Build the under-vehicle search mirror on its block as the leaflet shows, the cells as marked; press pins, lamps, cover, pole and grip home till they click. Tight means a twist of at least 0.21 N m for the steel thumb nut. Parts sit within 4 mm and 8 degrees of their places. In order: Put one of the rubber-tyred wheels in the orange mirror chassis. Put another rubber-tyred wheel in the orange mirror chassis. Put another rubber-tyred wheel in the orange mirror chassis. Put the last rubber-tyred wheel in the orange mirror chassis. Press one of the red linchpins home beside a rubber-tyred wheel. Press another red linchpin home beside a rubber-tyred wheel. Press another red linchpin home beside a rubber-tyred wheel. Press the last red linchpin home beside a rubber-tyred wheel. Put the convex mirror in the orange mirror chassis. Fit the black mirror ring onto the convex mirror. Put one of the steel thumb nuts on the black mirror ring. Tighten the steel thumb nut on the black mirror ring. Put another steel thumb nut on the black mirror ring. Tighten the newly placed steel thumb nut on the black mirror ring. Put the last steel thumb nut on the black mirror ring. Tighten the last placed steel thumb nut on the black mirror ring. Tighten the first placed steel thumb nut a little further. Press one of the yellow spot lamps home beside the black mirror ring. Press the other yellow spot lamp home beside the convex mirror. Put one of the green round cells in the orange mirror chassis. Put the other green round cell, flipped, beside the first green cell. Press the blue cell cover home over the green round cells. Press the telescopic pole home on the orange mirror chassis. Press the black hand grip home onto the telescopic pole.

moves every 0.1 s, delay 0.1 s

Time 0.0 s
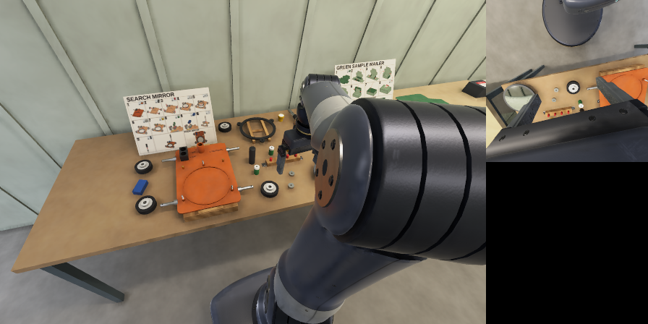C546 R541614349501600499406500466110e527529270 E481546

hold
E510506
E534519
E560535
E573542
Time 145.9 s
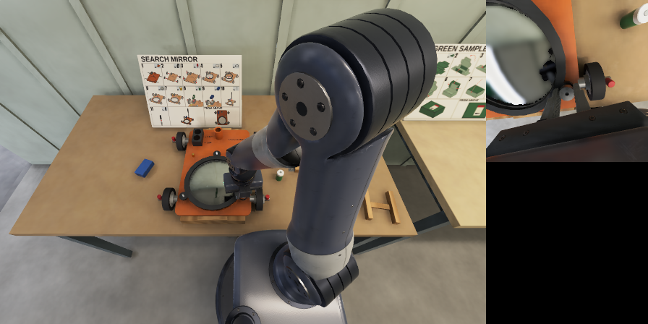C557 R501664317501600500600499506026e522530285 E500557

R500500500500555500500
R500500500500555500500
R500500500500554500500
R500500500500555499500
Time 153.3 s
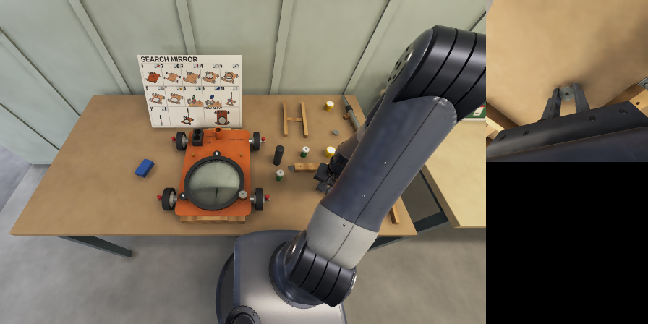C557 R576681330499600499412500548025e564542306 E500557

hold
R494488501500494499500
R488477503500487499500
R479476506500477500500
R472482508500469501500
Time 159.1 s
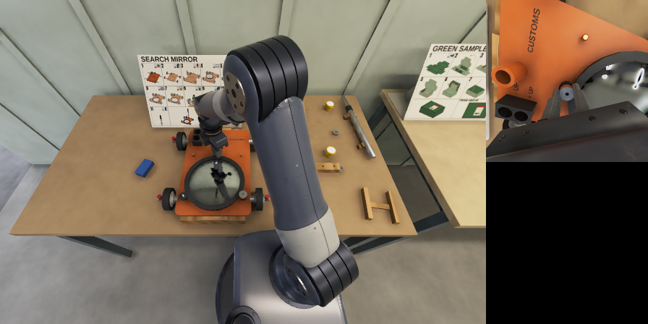C557 R475664361500600499551499414025e508546310 E500557

R500502501500556500500
R500502501500555500500
R500502501500555500500
R500502501500555500500
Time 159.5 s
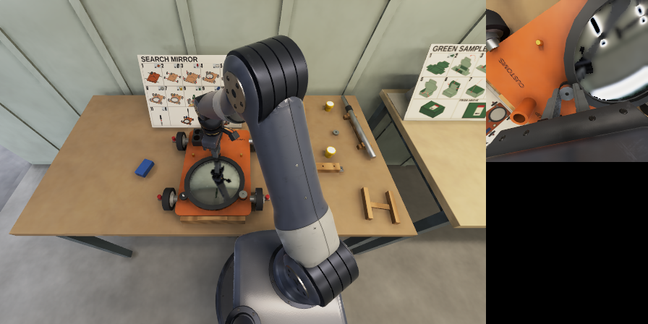C557 R475664361500600500471500404025e508546310 E500557

R500502501500556500500
R500502501500556500500
R500502501500555499500
R500502501500556499500
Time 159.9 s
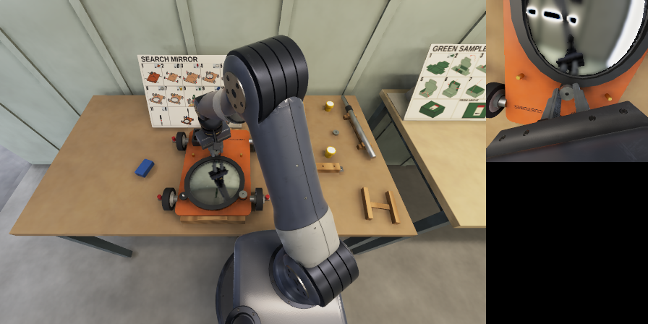C557 R475664361500600500410500456025e508546310 E500557

R500502501500556500500
R500502501501556500500
R500502501501556499500
R500502501500556500500
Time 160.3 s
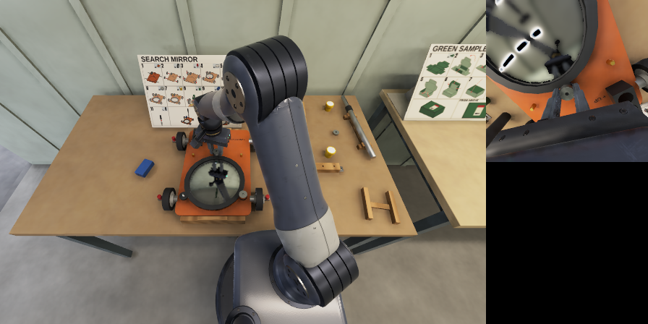C557 R475664361501600500407501536025e508546310 E500557

R500502501500555500500
R500502501500556500500
R500502501500556499500
R500502500500556499500
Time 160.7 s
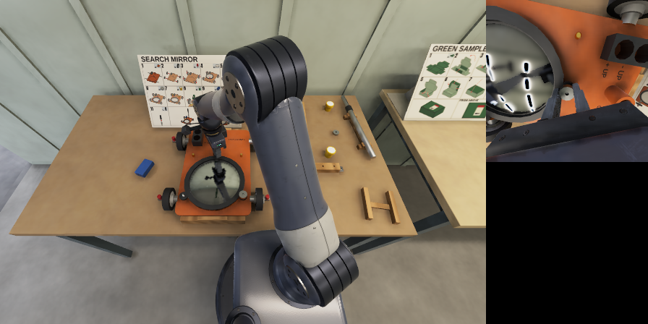C557 R475664361501600500464501593025e508546310 E500557

R500502500500555500500
R500502500501556500500
R500502500500553500500
R500502500500533500500
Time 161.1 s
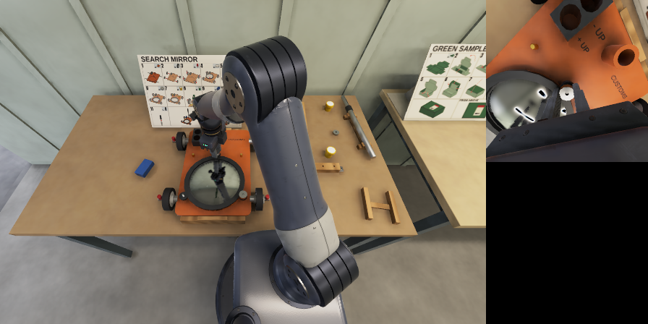C557 R475664361501600499544500590025e508547310 E500557

hold
R500502500500502500500
hold
hold
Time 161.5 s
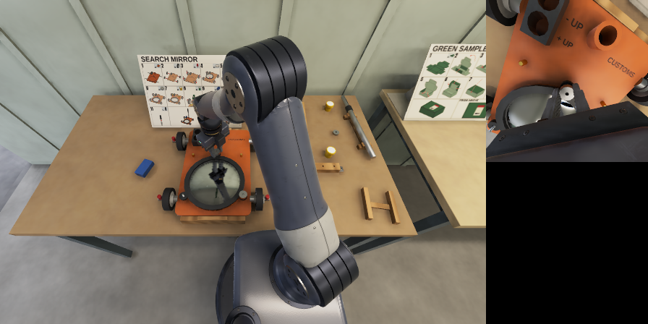C557 R475664361501600499568500574025e508547310 E500557

R500500500
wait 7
R500500500500500500511
hold
hold
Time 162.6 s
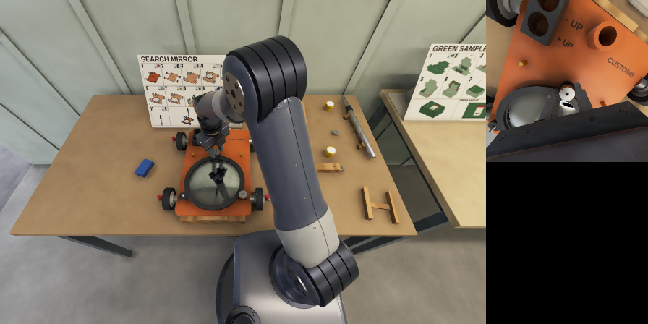C557 R475664361501600499568500573036e508547310 E500557

R501501499
R501501499500495500500
R501501500500475500500
R500501500500455500500
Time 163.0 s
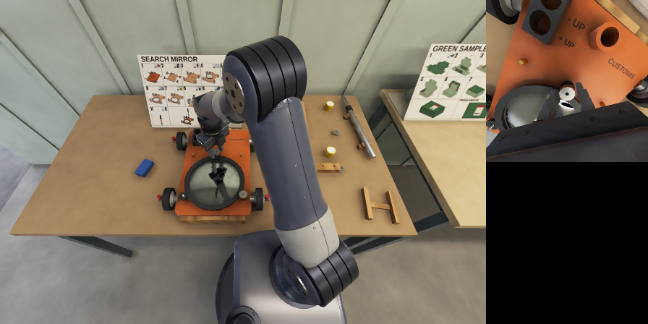C557 R475664361501600499562500579036e508547310 E500557

R500501500500447500500
R500501500500445500500
R501500500500445500500
R501500500500445500500
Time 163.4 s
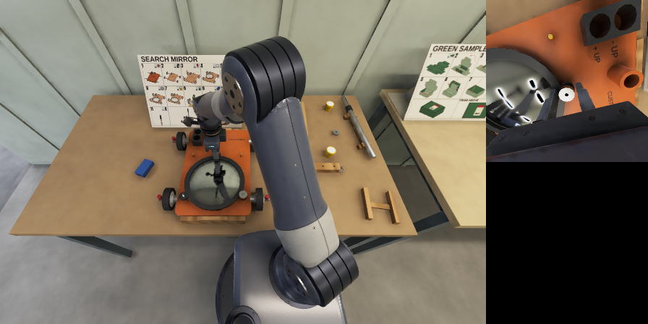C557 R475664361502600500487500599036e507547310 E500557

R501500500500446501500
R500500500500446501500
R500500499500445500500
R500500499500445500500
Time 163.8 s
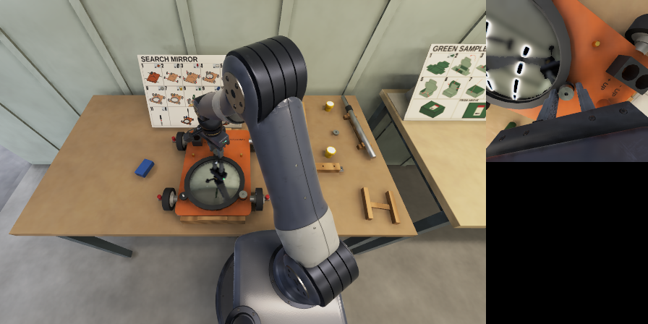C557 R475664361501600500419500558036e508547310 E500557

R501500500500445500500
R501500500500445500500
R500501500500445500500
R500501500499445500500
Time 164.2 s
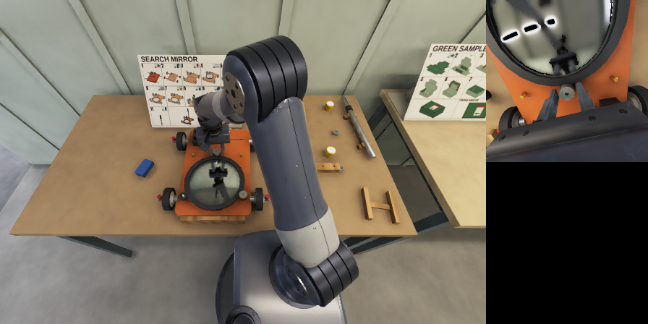C557 R475664361500600500402501480036e508546309 E500557

R500500500499445500500
R501500499500446500500
R501500499500445500500
R500500499500445500500
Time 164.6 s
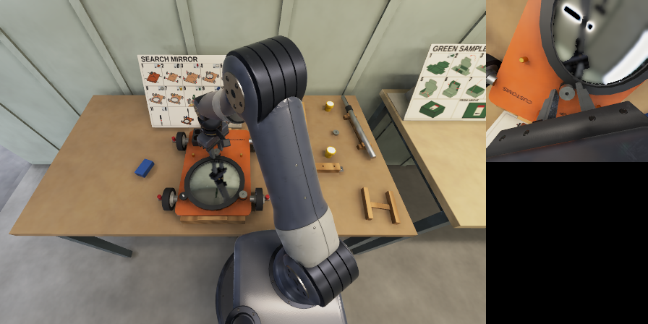C557 R475664361501600500449500414036e508547310 E500557

R500500500500445501500
R501500500500444501500
R501500500500445500500
R501500499500445500500
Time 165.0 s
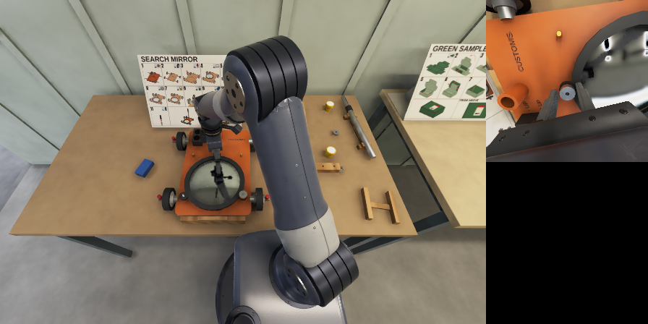C557 R475664361500600499529499404036e508547310 E500557

R500500499500445500500
R500500500500446500500
R500500500500446500500
R501500500500445501500
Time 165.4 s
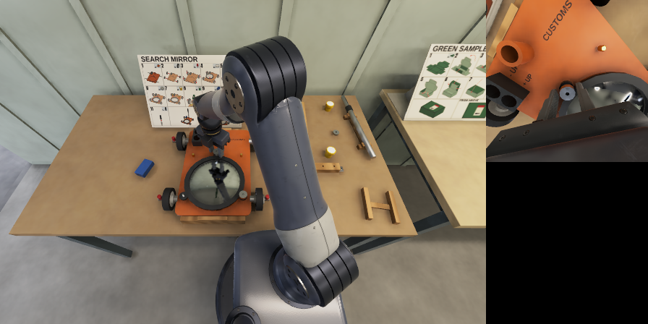C557 R475664361501600499590498456036e508547310 E500557

R501500500500445501500
R501500500500450500500
R500501500500470500500
R500501500500490500464
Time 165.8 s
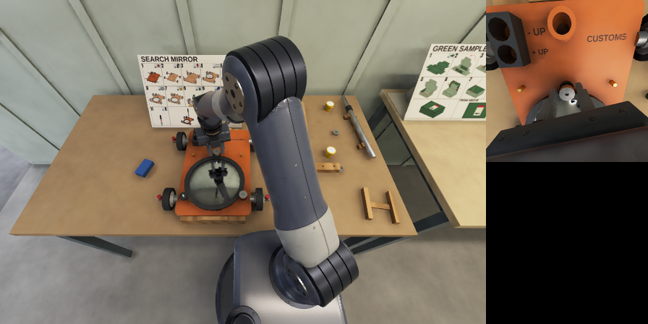C557 R475664361501600499595499530036e508547310 E500557

hold
hold
hold
R500500499500506500500
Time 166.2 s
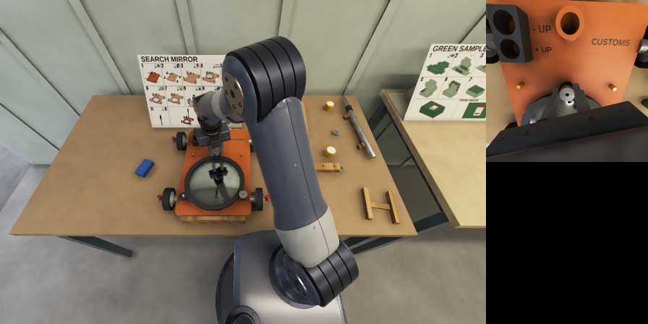C557 R475664361501600499594499533027e507547310 E500557

R500500499500526500500
R500500499500545500500
R500500499500553500500
R500500499500555500500
